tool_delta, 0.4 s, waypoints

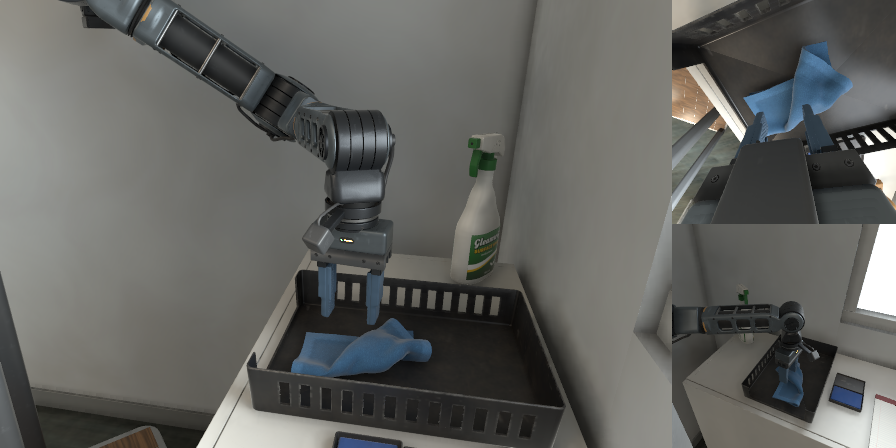R 25 331 551, 0 100 -1, 96 -1 -29, 51. Camera 410, 1 36 93, 100 -2 0

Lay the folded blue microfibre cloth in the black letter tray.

R501535486501500521505
